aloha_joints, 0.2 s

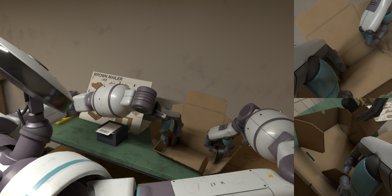R joints -40 125 72 86 131 -58 -82, 827 -272 894, 28 3 -96, -9 100 1, 0, tips 24 46 132, 28 64 135, 9 56 79. L joints 119 25 -73 117 45 -94 74, 716 -96 960, 16 -4 -99, -97 16 -17, 51, tips 21 -22 153, 30 -94 154, 6 -94 154. Torso joints 280. Base. Camera -108 -527 1470, 77 53 -34, 58 -82 3
[2.082, 0.430, -1.280, 2.037, 0.780, -1.642, 1.288, 0.43, 0.021, -0.022, 0.153, 0.030, -0.094, 0.154, 0.006, -0.094, 0.154, -0.697, 2.190, 1.260, 1.504, 2.289, -1.010, -1.429, 0.00, 0.024, 0.046, 0.132, 0.028, 0.064, 0.135, 0.009, 0.056, 0.079, 0.280, 0.000, 0.000, 0.000]

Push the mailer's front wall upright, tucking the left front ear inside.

[2.072, 0.503, -1.228, 1.987, 0.874, -1.500, 1.103, 0.43, 0.021, -0.022, 0.153, 0.030, -0.094, 0.154, 0.006, -0.094, 0.154, -0.703, 2.193, 1.258, 1.499, 2.289, -1.008, -1.434, 0.00, 0.026, 0.055, 0.129, 0.030, 0.054, 0.129, 0.009, 0.056, 0.079, 0.280, 0.000, 0.000, 0.000]
